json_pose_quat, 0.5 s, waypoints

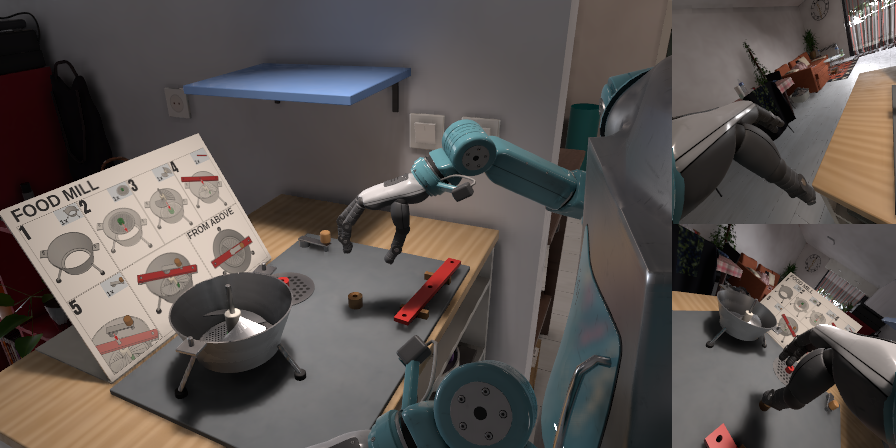R 397 -300 142, 23 19 -95, 96 9 25, 53, tips 15 13 125, 21 81 125, 4 81 126. L 373 155 114, 41 -11 -90, -74 -61 -27, 96, tips 15 12 123, 21 -106 124, 4 -106 125. Base. Camera 214 429 550, 28 -86 -43, -96 -28 -6
{"right": {"position": [0.397, -0.300, 0.142], "rotation": [0.024, 0.656, 0.739, 0.150], "gripper": 0.053, "thumb": [0.015, 0.013, 0.125], "index": [0.021, 0.081, 0.125], "middle": [0.004, 0.081, 0.126]}, "left": {"position": [0.373, 0.155, 0.114], "rotation": [0.044, -0.872, 0.437, -0.216], "gripper": 0.096, "thumb": [0.015, 0.012, 0.123], "index": [0.021, -0.106, 0.124], "middle": [0.004, -0.106, 0.125]}, "base": [0.000, 0.000, 0.000]}

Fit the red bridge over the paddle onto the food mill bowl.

{"right": {"position": [0.294, -0.399, 0.072], "rotation": [-0.077, 0.787, 0.560, 0.246], "gripper": 0.054, "middle": [0.004, 0.081, 0.125]}, "left": {"position": [0.373, 0.155, 0.115], "rotation": [0.045, -0.872, 0.437, -0.216]}}
